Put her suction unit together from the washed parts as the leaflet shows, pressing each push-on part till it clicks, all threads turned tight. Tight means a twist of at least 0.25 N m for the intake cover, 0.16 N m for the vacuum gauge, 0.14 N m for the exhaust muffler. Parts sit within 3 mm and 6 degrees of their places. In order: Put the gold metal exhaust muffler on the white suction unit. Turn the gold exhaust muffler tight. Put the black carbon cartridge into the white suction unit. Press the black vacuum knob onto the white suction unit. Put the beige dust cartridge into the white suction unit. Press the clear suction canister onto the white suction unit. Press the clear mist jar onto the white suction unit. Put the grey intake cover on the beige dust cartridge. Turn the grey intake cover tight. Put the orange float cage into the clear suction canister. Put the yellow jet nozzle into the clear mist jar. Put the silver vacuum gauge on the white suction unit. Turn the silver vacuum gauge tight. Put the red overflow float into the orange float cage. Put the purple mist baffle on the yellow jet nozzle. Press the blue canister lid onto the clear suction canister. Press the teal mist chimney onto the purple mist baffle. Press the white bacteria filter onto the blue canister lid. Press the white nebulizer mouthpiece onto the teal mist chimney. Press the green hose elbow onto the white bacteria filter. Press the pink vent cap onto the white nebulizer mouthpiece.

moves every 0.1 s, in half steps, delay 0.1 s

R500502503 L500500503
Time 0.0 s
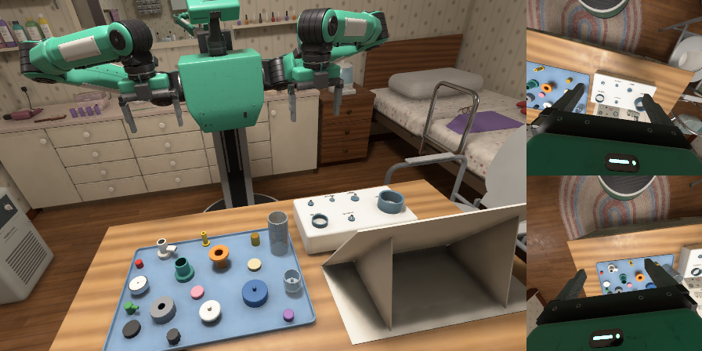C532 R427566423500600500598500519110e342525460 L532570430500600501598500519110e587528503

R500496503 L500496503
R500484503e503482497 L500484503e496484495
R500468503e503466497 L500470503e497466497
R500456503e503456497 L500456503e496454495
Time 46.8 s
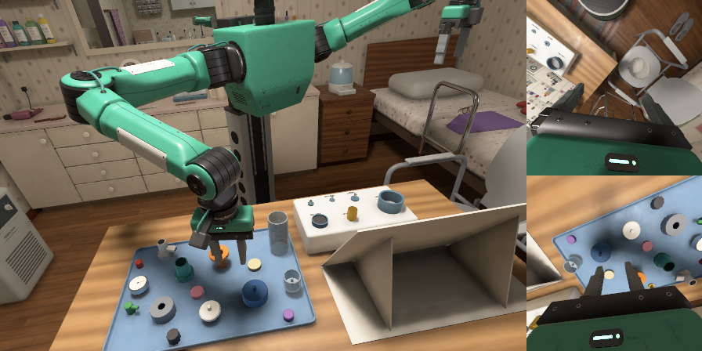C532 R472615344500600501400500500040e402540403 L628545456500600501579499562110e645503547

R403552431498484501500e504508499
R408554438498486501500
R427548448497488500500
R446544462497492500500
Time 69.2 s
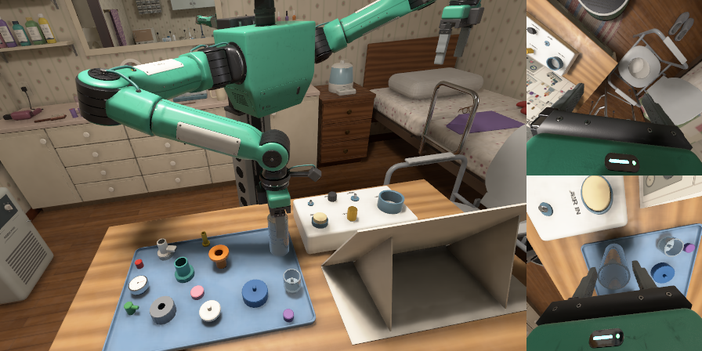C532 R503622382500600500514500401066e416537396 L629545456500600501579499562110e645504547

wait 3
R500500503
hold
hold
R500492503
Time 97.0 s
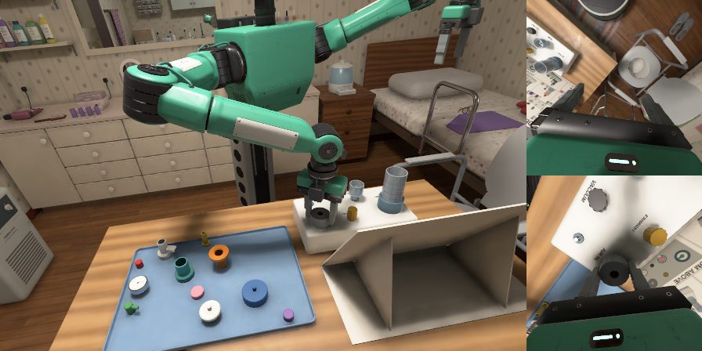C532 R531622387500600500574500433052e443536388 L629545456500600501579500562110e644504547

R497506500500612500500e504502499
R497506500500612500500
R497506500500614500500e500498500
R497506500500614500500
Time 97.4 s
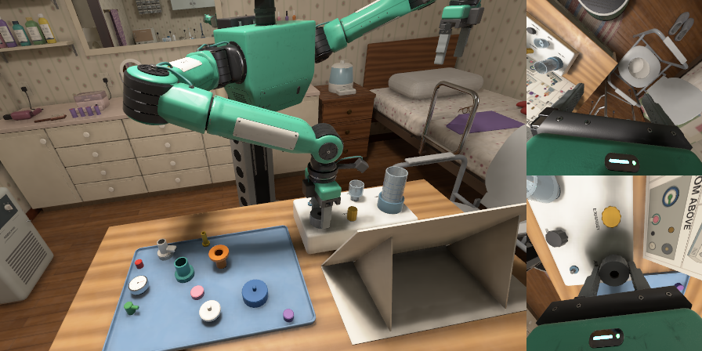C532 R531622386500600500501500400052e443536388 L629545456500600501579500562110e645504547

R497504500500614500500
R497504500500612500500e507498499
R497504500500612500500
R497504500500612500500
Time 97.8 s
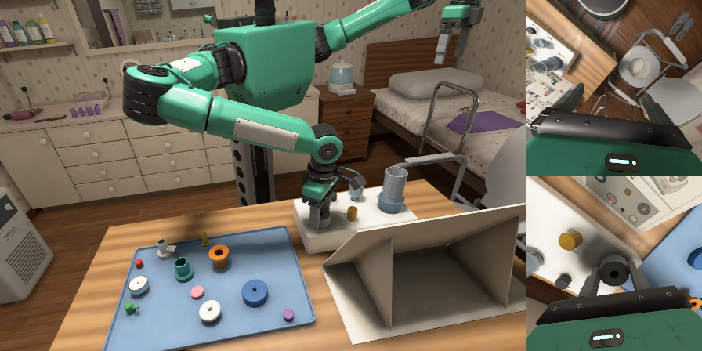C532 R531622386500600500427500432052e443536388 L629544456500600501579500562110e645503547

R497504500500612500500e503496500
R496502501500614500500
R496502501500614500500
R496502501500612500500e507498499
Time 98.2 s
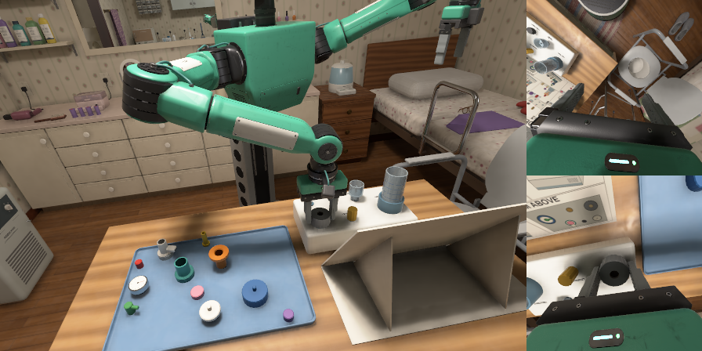C532 R531622386500600500400500508052e443536388 L629545456500600501579500562110e644504547

R496502501500612500500
R497502500500608500500
R498502501500586500500
R498502501500556500500e507498499
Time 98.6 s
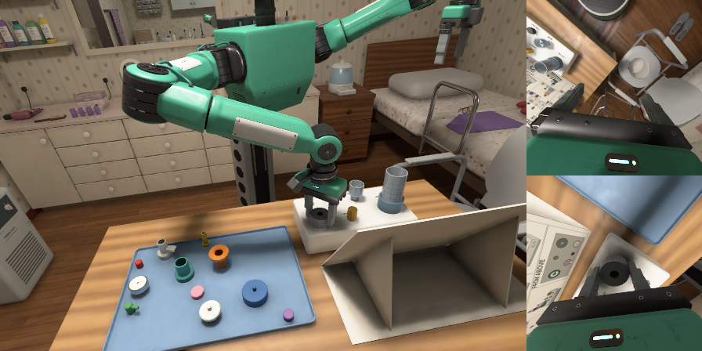C532 R530622386500600500435501576052e443536388 L629545456500600501579500562110e645504547

R497502500500528500500
R497502500500510500500
hold
hold
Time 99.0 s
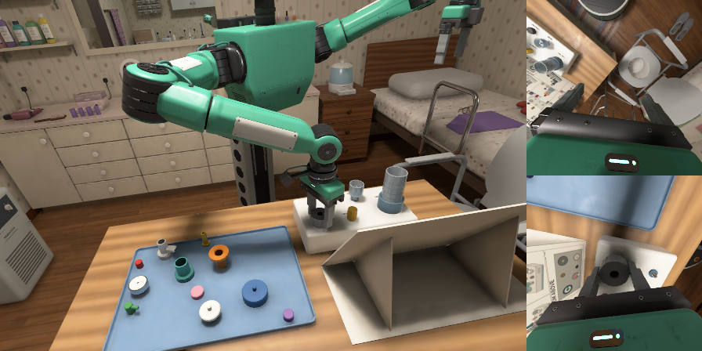C532 R530622386500600500451501587052e443535388 L629545456500600501579500562110e645504547

R497502500500500500510
R498502501
hold
hold
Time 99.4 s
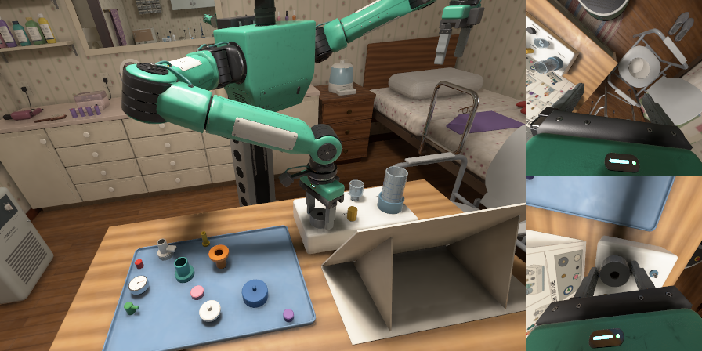C532 R530622386500600500451500587062e443535388 L629545456500600501579500562110e645504547

R500500503500490500500
R500500503500450500500
R498502501500406500500e507498499
R498502501500384500500
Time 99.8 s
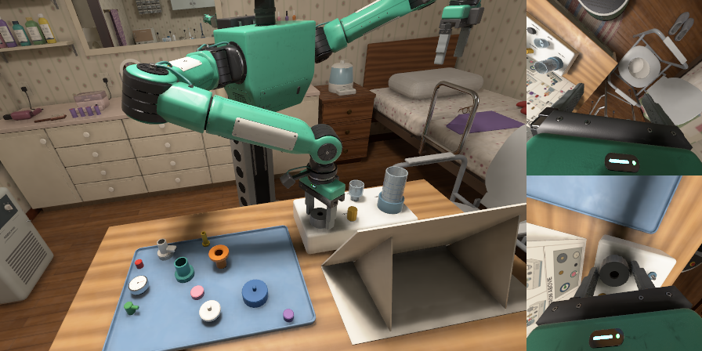C532 R530622386500600500431500572062e443535388 L629545456500600501579500562110e645504547

R500500500500380500500
R498500501500380500500
R501500502500380500500e507498499
R500502503500380500500
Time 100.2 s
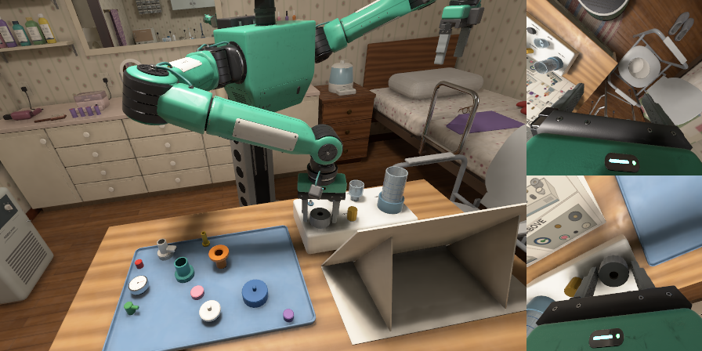C532 R530622386500600500400500492062e443536388 L629545456500600501579500562110e645504547

R500500503499380498500
R498500501500380497500e503498500
R498500501502378499500
R501500502500380500500
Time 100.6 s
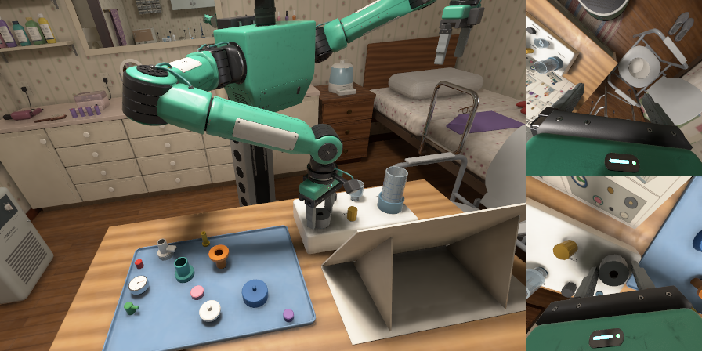C532 R530622386500600500443500418062e443536388 L629545456500600501579500562110e645504547

R500502503500380500500
R500502503500380500500e507498499
R498502501500380500500
R498500501499380498500
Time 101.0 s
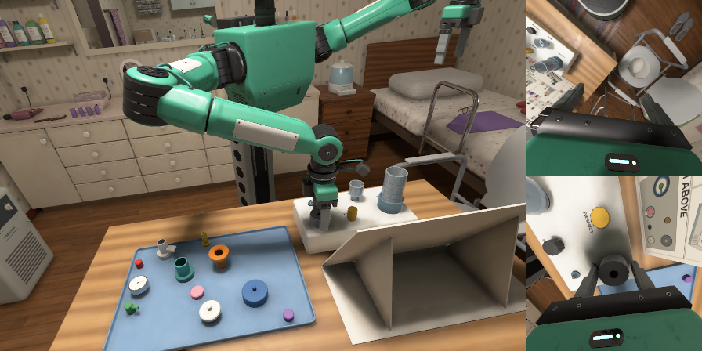C532 R531623386500600500529500404062e443536388 L629545456500600501579499562110e645504547

R498500501500380500500e504500499
R497502503500380500500
R500502503502382499500
R500502503500382500500e500498500
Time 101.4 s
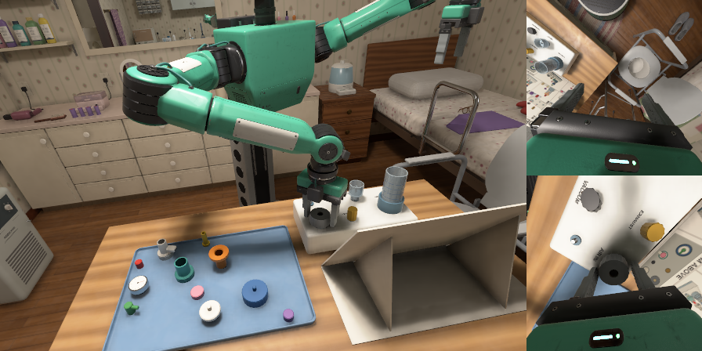C532 R530622386500600500593500462062e442537388 L629545456500600501579500562110e645503547

R498500501500380500500
R500500503500378500500
R498500501500380500500e507498499
R498502501500380500500
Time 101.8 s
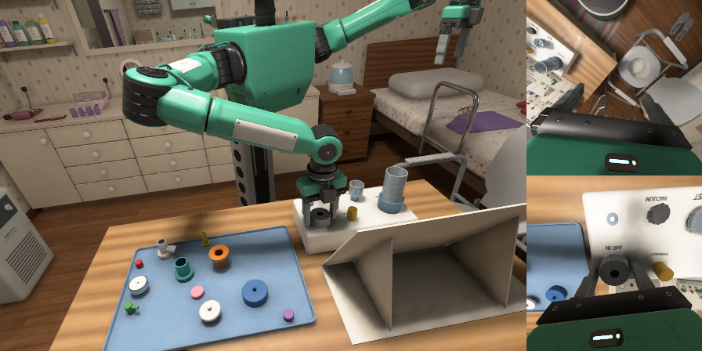C532 R531622386500600500588500548062e442537388 L629545456500600501579500562110e645504547

R498500501500388500483
R500502503500430500500
hold
hold
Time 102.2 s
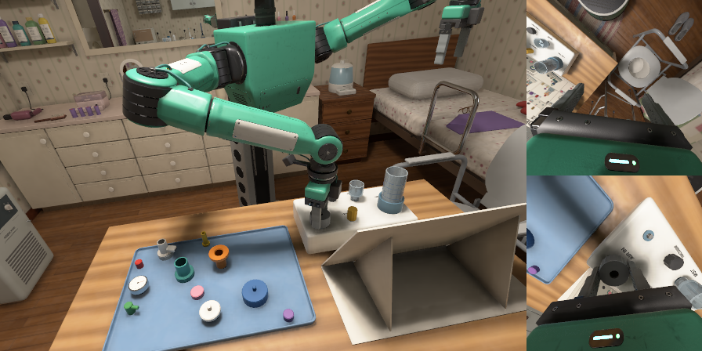C532 R531622387500600500541500591052e442537388 L629545456500600501579500562110e645504547

R498502501500508500500
R498502501500548500500e503492500
R498502501500592500504
R498502501498612501500
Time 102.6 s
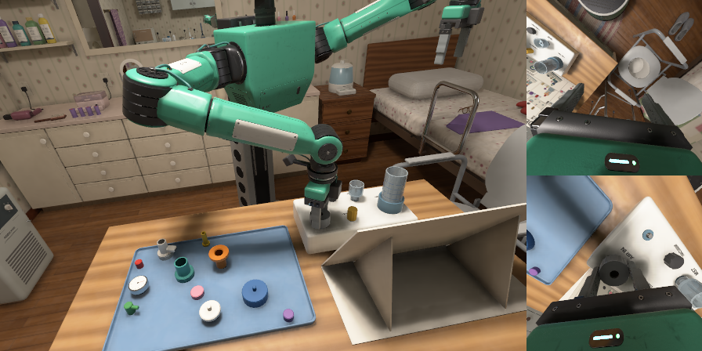C532 R531622387500600500561500579052e443536388 L629545456500600501579500562110e644504547

R497502500498616501500
R497502500500616500500e507496499
R497502500500616500500
R497502500498616501500
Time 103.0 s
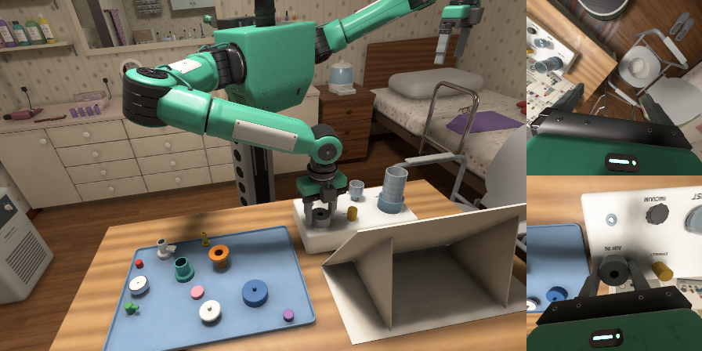C532 R531622387501600500600499505052e442536388 L629544456500600501579500562110e645504547

R497502500501618502500e507498499
R497502500501618502500
R497502500500616503500
R497502500500616503500e507494499
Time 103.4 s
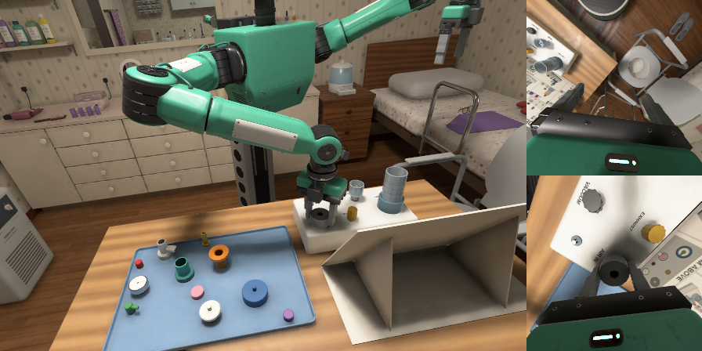C532 R531622387501600500569499428052e442537388 L629545456500600501579500562110e645504547

R497502500500616503500
R497502500501618502500
R497500500501616502500
R497500500501616502500e507496499
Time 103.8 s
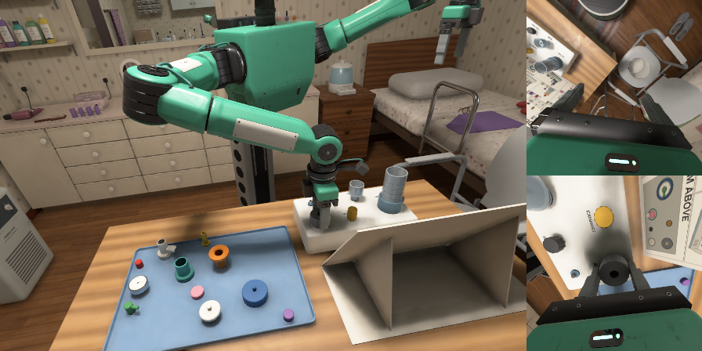C532 R531623386500600500490500401052e443537388 L629545456500600501579500562110e645504547

R497500500500616500500
R498500501500616500500
R498500501500618500500e507496499
R498500501500616500500
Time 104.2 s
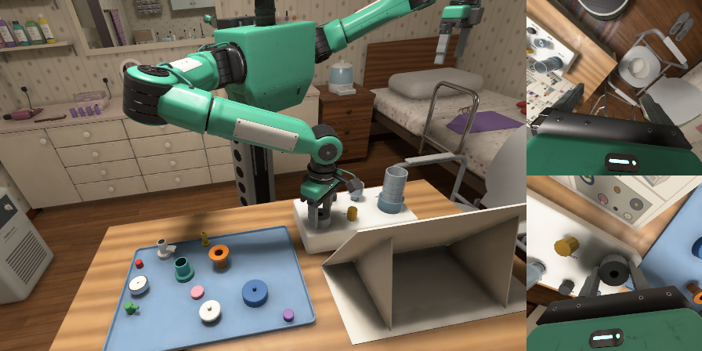C532 R531623386500600500418500443052e443536388 L629545456500600501579500562110e645504547

R498500501500616500500
R498500501500618500500e507496499
R498500501500616500500
R498500501500616500500
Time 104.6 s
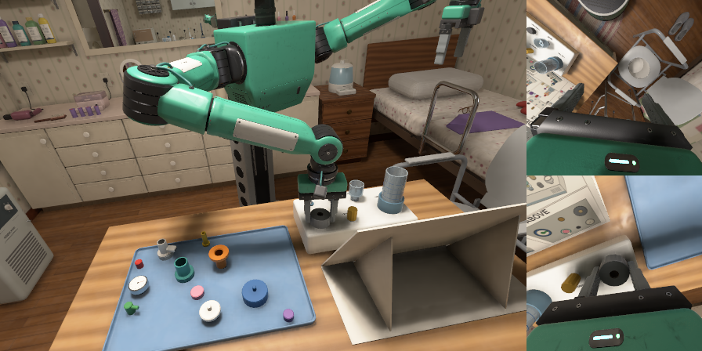C532 R531623386500600500403500526052e443535388 L629545456500600501579500562110e645503547

R498500501500612500500e500498500
R498500501500588500500
R498500501500556500510
R498500501500528500500
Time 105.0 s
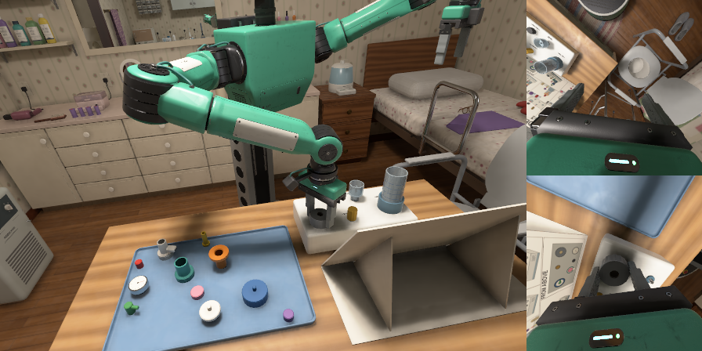C532 R531623386500600500444500583056e443536388 L629545456500600501579500562110e645504547

R498502501500500500500
R500502503500452500500
R500500503500406500500e507498499
R498500501500384500500
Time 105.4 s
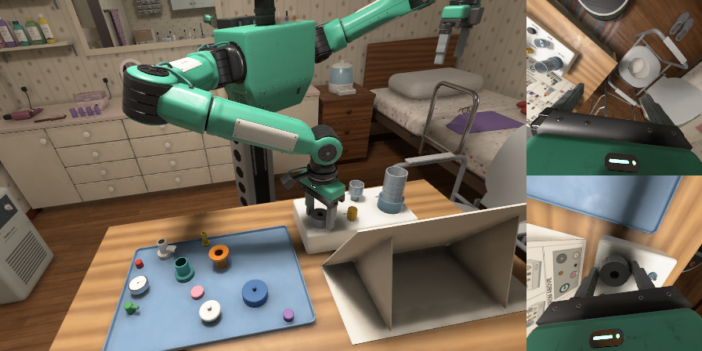C532 R530623386500600500431500572062e443536388 L629545456500600501579500562110e645504547

R498500501500380500500e503494500
R498502501500378500500
R501500502500378500500
R500502503502382499500e504500499
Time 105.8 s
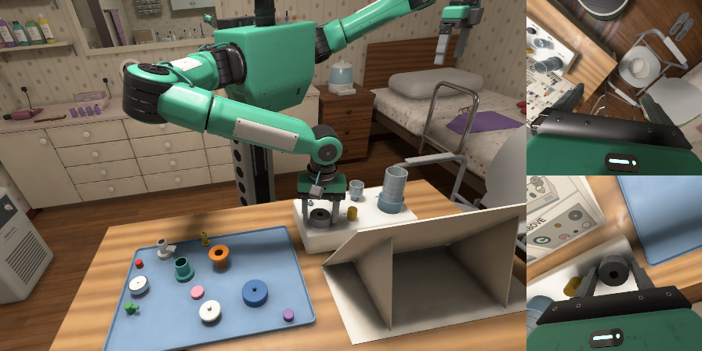C532 R530623386500600500400500491062e443536388 L629545456500600501579500562110e644504547

R498502501502382499500
R498500501499380498500
R498502501499378498500
R500500503500380500500e507498499
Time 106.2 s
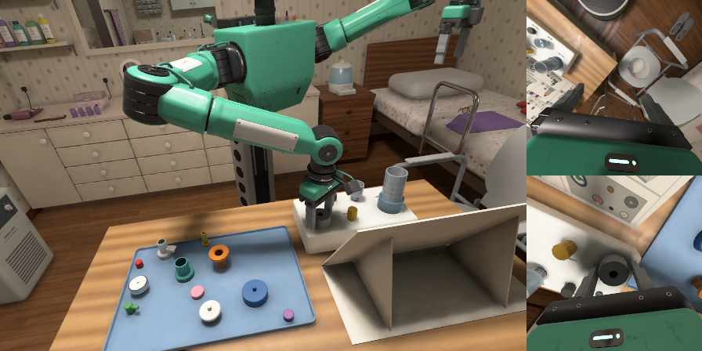C532 R530623386500600500444500417062e443537388 L629545456500600501579500562110e645504547

R500502503500380500500
R500500503500382500500
R498500501502380499500e500498500
R498500501502380499500
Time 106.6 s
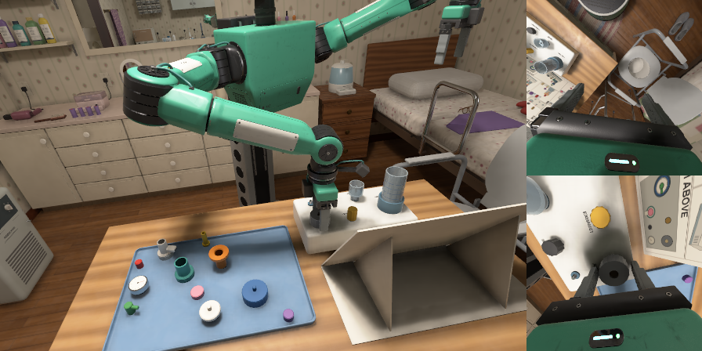C532 R531623386500600500529500404062e443536388 L629545456500600501579500562110e645504547

R498502501500380500500
R498502501500380500500e507500499
R498502501500380500500
R500500503499380498500
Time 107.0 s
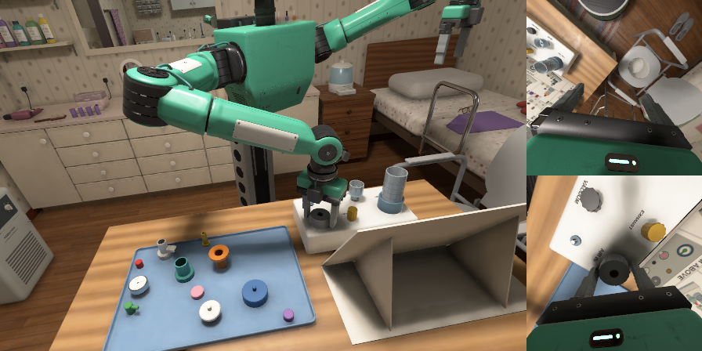C532 R530623386500600500592500462062e443536388 L629545456500600501579500562110e645504547

R500500503500380500500e504500499
R498500501500380500500
R498502501500380500500e507496499
R498502501500380500500
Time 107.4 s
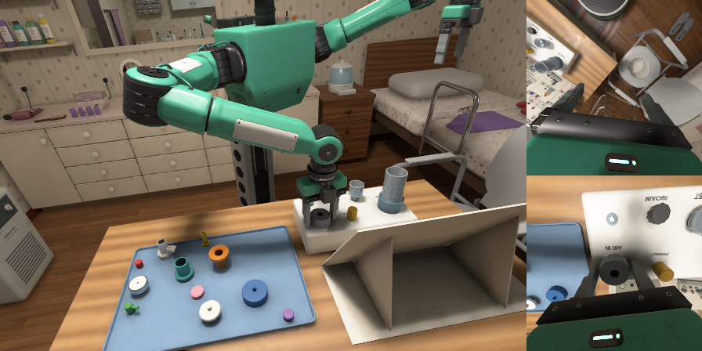C532 R530623386500600500588500548062e443537388 L629545456500600501579500562110e645504547

R500500503500386500500
R500500503500428500500
R498502501500474500500
hold
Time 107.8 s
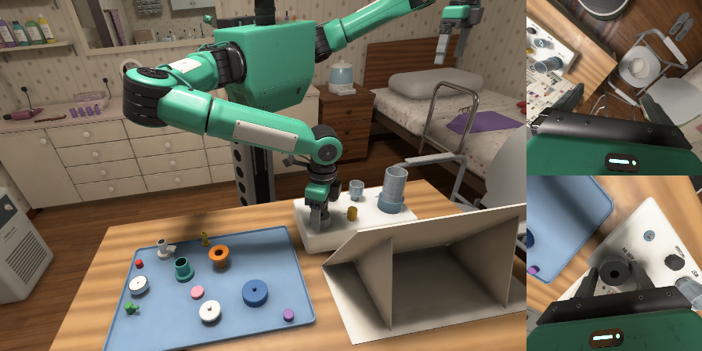C532 R531623386500600500541500591062e442537388 L629545456500600501579500562110e645504547

hold
R500500503500500500483
hold
hold
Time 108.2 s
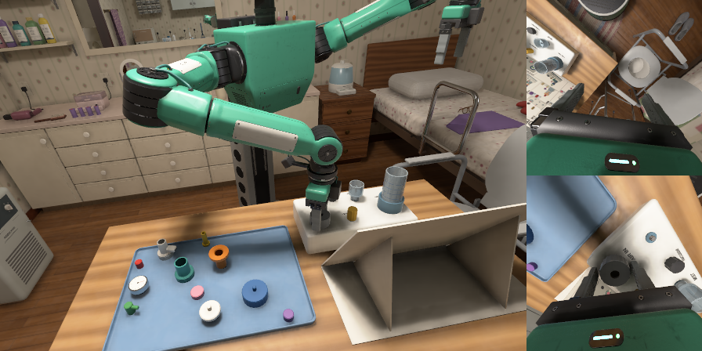C532 R531623387500600500540500592052e443537388 L629545456500600501579500562110e645504547

hold
R498500501500510500500
R498500501500550500500e503492500
R498500501500592500504
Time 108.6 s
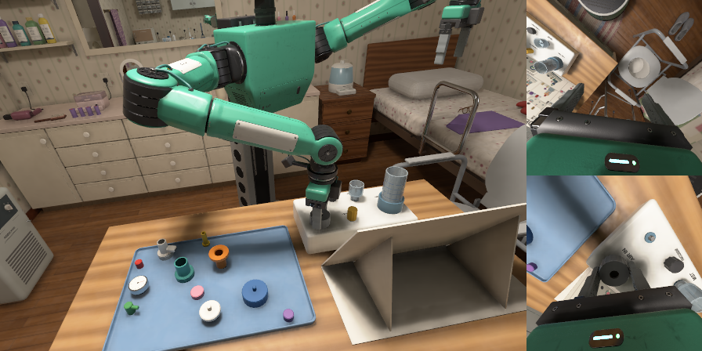C532 R531623387500600500547500588052e443537388 L629545456500600501579500562110e645504547

R498500501498612501500
R497500500498616501500
R497500500500616500500e507496499
R497500500498616501500
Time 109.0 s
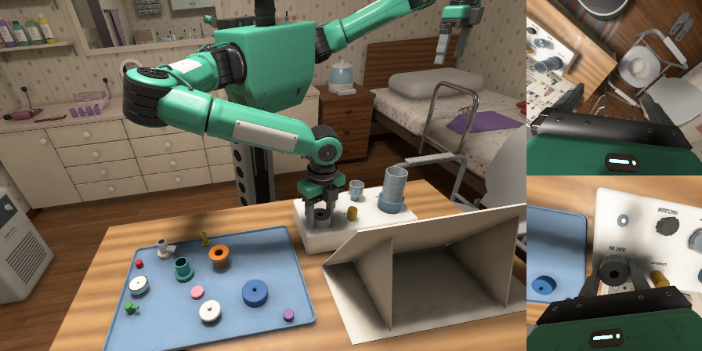C532 R531623387500600500596499526052e442537388 L629545456500600501579500562110e645504547

R497500500498616501500
R497500500501618502500e507498499
R497500500501618502500
R497500500500616503500
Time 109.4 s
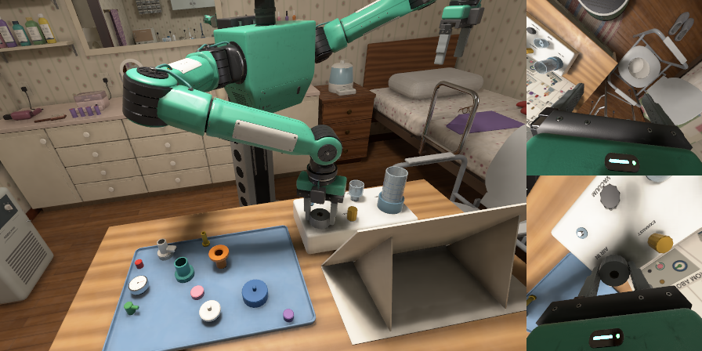C532 R531623387501600500583499444052e442537388 L629545456500600501579500562110e645504547

R497500500500616503500e507496499
R497500500501616502500
R497500500501618502500
R497500500501618502500e507496499
